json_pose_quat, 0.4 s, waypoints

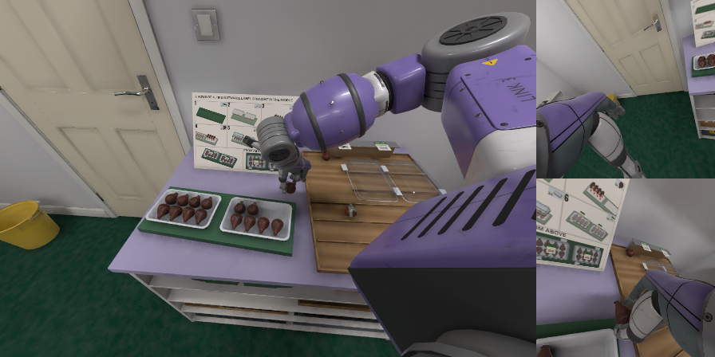R 456 -324 892, -1 7 -100, 22 -97 -7, 19, tips 15 24 124, 15 70 126, 6 45 62, -10 43 55. L 350 471 1112, 0 0 -100, -100 0 0, 96, tips 15 12 123, 21 -106 124, 4 -106 125, -13 -107 122. Base. Head -34 42. Camera 166 -47 1283, 61 -42 -68, -56 -83 0
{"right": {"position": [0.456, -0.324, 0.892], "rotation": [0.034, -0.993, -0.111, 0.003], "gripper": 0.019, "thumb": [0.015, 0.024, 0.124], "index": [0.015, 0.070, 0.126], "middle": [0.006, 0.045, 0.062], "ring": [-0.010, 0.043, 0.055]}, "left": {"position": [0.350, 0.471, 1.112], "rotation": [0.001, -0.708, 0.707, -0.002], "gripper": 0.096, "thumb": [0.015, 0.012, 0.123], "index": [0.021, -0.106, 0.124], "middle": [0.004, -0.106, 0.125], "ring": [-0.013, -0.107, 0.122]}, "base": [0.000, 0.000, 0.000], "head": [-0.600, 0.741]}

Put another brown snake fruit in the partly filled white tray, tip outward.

{"right": {"position": [0.462, -0.247, 0.880], "rotation": [0.034, -0.998, -0.051, 0.004], "gripper": 0.003, "thumb": [0.016, 0.035, 0.122], "index": [0.016, 0.058, 0.123], "ring": [-0.010, 0.042, 0.056]}, "left": {"position": [0.349, 0.471, 1.112]}, "head": [-0.598, 0.741]}
